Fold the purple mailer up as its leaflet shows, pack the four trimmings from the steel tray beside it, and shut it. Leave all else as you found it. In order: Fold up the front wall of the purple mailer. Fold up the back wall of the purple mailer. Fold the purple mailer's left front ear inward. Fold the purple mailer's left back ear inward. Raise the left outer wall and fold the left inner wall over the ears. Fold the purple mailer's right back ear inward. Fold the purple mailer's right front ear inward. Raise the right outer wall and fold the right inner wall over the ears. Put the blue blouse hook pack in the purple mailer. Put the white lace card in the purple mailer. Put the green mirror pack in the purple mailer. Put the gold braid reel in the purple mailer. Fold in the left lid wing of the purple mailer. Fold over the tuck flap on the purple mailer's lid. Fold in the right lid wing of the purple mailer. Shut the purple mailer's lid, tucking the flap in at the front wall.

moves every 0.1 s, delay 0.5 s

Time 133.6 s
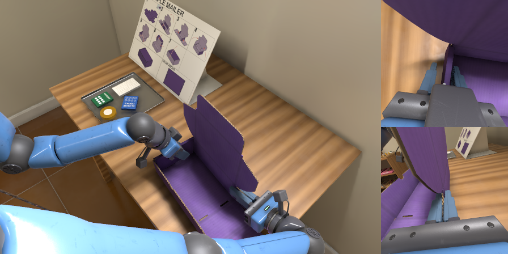C551 R529681341436522573575501566006e501627278 L490686375537590524554500416033e393644346

hold
hold
hold
hold
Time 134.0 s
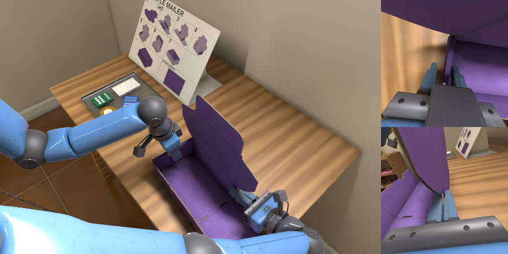C551 R529681341436522573575501566006e501627278 L485684372515598510554500416033e400643348

L500501499
L500501499
hold
hold
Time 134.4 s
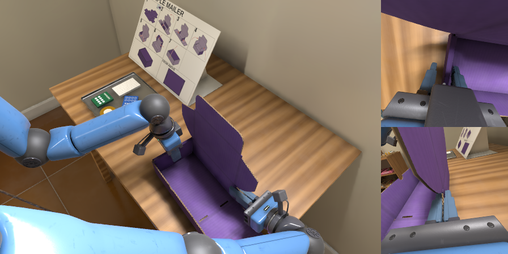C551 R528681341436522573575501566006e501627278 L485684372514599509555500416033e400643349

R500500500500500500534 L499499497500499500500
L497499494500497500466
hold
hold
hold
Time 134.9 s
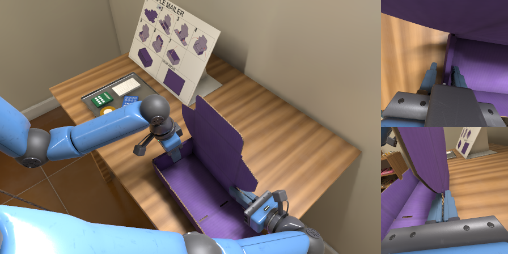C551 R528681341436522573575501566006e501627278 L485684372514599509555500416033e400643349

hold
hold
hold
hold
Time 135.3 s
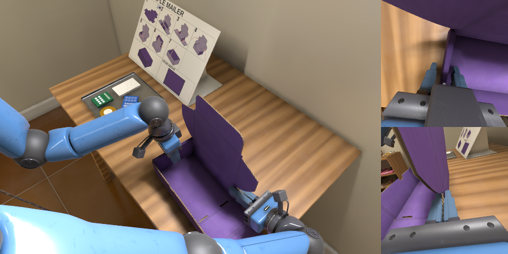C551 R528681341436522573575501566017e501626278 L484684370514599510557500418033e400643348

R501500498
R507503488500502499500
R512506477499505498500
R511507471496507497500
R506506469494509495500
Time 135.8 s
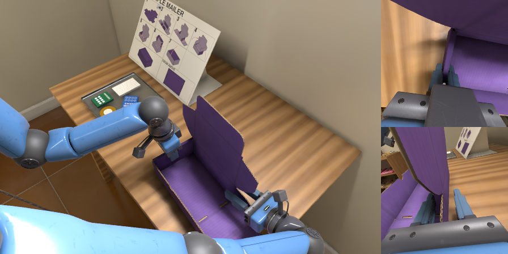C551 R528681341436522573575501566040e501626278 L484684370514599510557500418013e400643348

R493503474493507494500
R481500482492504495500
R475499492495503497500
R474499501500502500500
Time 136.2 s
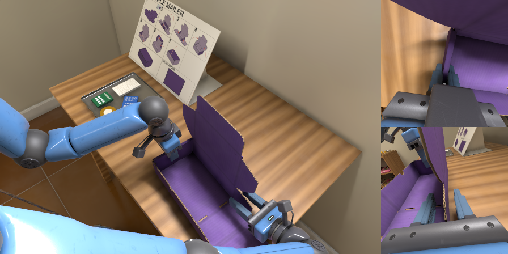C551 R533684331443527577581500559040e499629272 L484684370514599510557500418013e400643348

R476500510503502502500
R479501517504502502500
R485500523505504502500
R492499527505506503500
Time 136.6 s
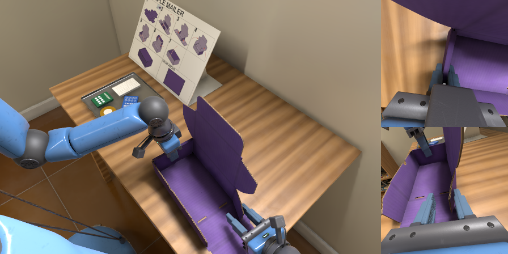C551 R525684324451537579585500553040e480640266 L484684370514599510556500417013e400643348

R497500528504506503500 L499500502
R501500525504506502500 L496500504500500500500
R504498510 L493500508
R505495492500500499460 L491500511500500500500
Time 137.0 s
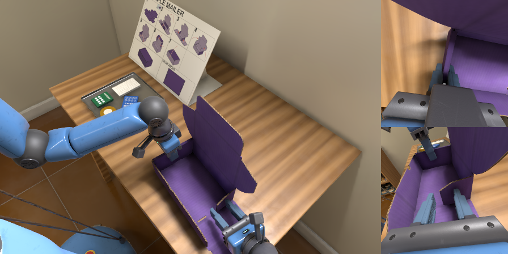C551 R517684331453532582587500550040e470643266 L484684370514599510557500418013e400643348

R504494477498499498500 L489500513500499500500
R502496468495500498500 L488500515
R494499464486500494500 L488500515501499500500
R485501463477500489500 L490500513
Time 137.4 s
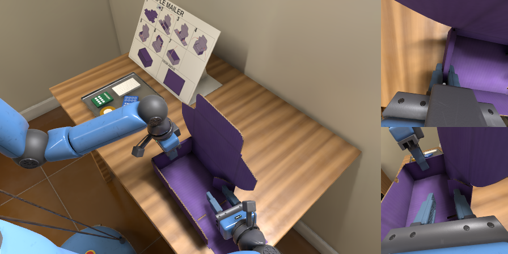C551 R518684339459526587590500543040e469643267 L482684373514599510558500418013e399643348

R476503463478500489500 L492500509
R469504466483500492500 L495500506
R468505475489500495500 L498500503500499500500
R470506487494500498500
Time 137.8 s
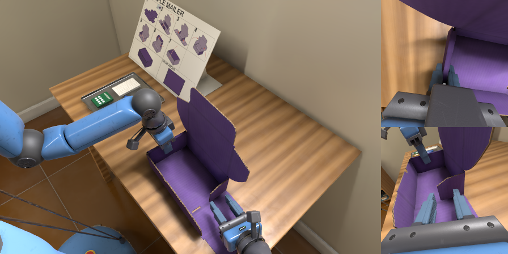C551 R518682327460538584590500543023e464644264 L478684379514598510559500419013e395644349

R474505501 L500500501
R479503512
R495501517500499500500
R512499518500498500500
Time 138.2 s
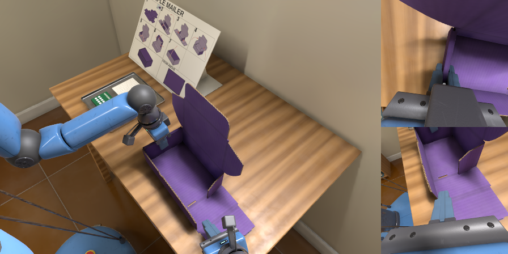C551 R504684312468564570591499542000e445645261 L476684381514598510559500419013e394644349

R519498520500497500500
R517498522500496500500
R509499524500495500500
R501499526500493500500
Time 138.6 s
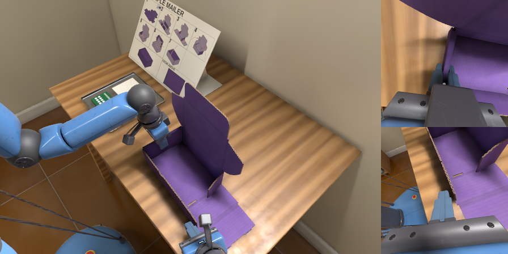C551 R498685317468565569590500543000e439645259 L475684382514598510559500420013e394644349

R494499526500492500500
R488499525501492500500
R482499521501492500500
R478500516500493500500
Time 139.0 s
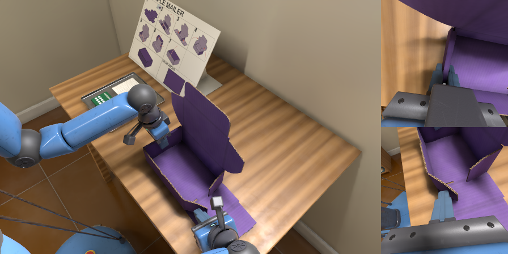C551 R504685326463565566587500549000e450645262 L476684382514598511560500420013e394644349

R477500510500496500500
R479501504500497500500
R487500500
L500500500500500500500
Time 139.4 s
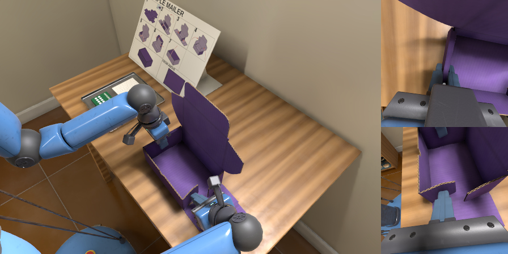C551 R499685337455565561580500560000e455645264 L476684382514598510560500420013e394644349

hold
R500500500
R501499499
R505491492 L500500500
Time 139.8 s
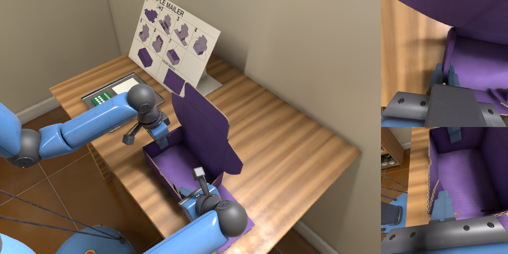C551 R491685340452565559577500564000e451645263 L475684382514598510559500419013e394644349

R511482485
R518481479501499498500
R523485475503496495500
R525492477507490487500
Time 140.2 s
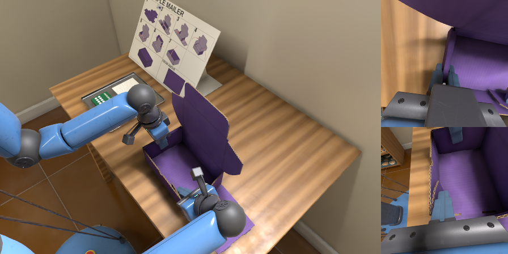C551 R491685340452565559577500564000e451645263 L476684382514598510559500419013e394644349

R524498482510484479500
R521500484511481475500
R521500485512481474500
R522501484512482474500
